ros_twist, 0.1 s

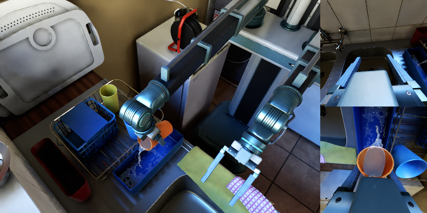R 770 -105 1026, -31 0 -95, -1 -100 1, 63. L 808 170 1118, 83 0 -56, 0 -100 0, 80. Camera 1053 169 1740, -45 -40 -80, -68 74 1

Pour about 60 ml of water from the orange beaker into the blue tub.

right_twist: {linear: {x: -0.001, y: 0.000, z: 0.004}, angular: {x: 0.00, y: 0.06, z: 0.00}}
right_gripper: {position: 0.054}
left_twist: {linear: {x: 0.000, y: 0.000, z: 0.000}, angular: {x: 0.00, y: 0.00, z: 0.00}}
left_gripper: {position: 0.080}
